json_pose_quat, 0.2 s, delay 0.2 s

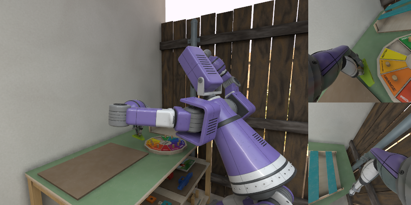R 474 -409 437, 0 0 -100, 87 -50 0, 96, tips 15 -12 123, 21 106 124, 4 106 125, -13 107 122. L 549 138 102, 9 -1 -100, -95 30 -8, 7, tips 15 -36 125, 24 -58 125, 6 -59 126, -10 -41 63. Base. Camera -342 800 469, 74 -66 -14, -67 -74 -2
{"right": {"position": [0.474, -0.409, 0.437], "rotation": [0.001, 0.865, 0.501, -0.001], "gripper": 0.096, "thumb": [0.015, -0.012, 0.123], "index": [0.021, 0.106, 0.124], "middle": [0.004, 0.106, 0.125], "ring": [-0.013, 0.107, 0.122]}, "left": {"position": [0.549, 0.138, 0.102], "rotation": [0.032, -0.591, 0.805, -0.028], "gripper": 0.007, "thumb": [0.015, -0.036, 0.125], "index": [0.024, -0.058, 0.125], "middle": [0.006, -0.059, 0.126], "ring": [-0.010, -0.041, 0.063]}, "base": [0.000, 0.000, 0.000]}

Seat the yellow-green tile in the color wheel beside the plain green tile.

{"right": {"position": [0.474, -0.409, 0.436]}, "left": {"position": [0.550, 0.024, 0.099], "rotation": [0.039, -0.558, 0.828, -0.038], "gripper": 0.000, "thumb": [0.015, -0.039, 0.124], "index": [0.023, -0.057, 0.126], "middle": [0.006, -0.057, 0.125], "ring": [-0.010, -0.041, 0.064]}}
